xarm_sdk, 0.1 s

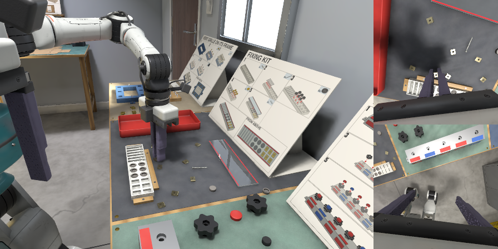R 342 -150 213, 0 0 -100, 0 -100 0, 128. L 400 279 15, 0 0 -100, 74 -68 0, 12. Base. Camera 567 -304 412, -13 89 -44, 99 16 3
right.set_servo_cartesian([341.6, -149.6, 213.1, -179.9, 0.0, 0.0])
right.set_gripper_position(850)
left.set_servo_cartesian([399.6, 279.0, 15.4, 180.0, 0.1, 47.5])
left.set_gripper_position(78)
base.move(0.0, 0.0, 0.0)

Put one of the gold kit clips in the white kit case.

right.set_servo_cartesian([341.5, -149.7, 213.2, -179.9, 0.0, 0.0])
left.set_servo_cartesian([400.0, 270.7, 30.7, 180.0, 0.1, 46.5])
left.set_gripper_position(44)
base.move(-0.1, 0.0, 0.0)
